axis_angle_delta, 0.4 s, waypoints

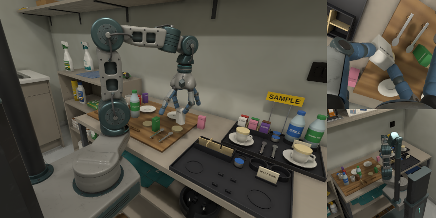R 445 -68 1037, 0 1 -100, 32 95 0, 33, tips 0 -26 158, 107 0 151, 0 27 158, -107 0 151. Base. Camera -156 -414 1319, 74 55 -39, 60 -80 3

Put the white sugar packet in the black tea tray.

position: 1.1 -11.3 -4.3; rotation: -0.01 -0.02 1.00 18.5; gripper: 2.0; thumb: 0.0 0.5 -0.2; index: 0.0 0.0 0.0; middle: 0.0 -0.8 -0.3; ring: 0.0 0.0 0.0
base: 0.0 0.0 0.0
